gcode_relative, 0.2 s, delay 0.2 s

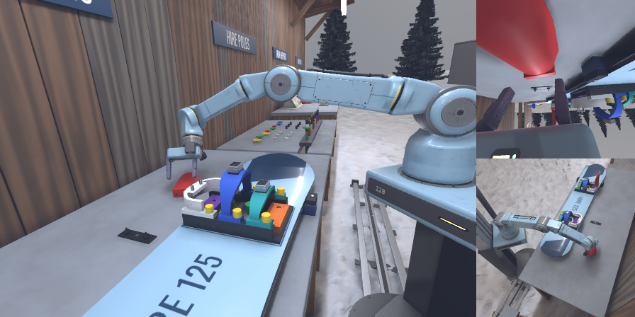R 672 -304 62, 15 53 -83, -96 26 -1, 70. Base. Camera 715 425 325, -25 -92 -30, -96 28 -7

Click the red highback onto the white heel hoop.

G91 G1 X0.1 Y2.5 Z-7.0 A0.7 B-0.1 C0.0 S70.1
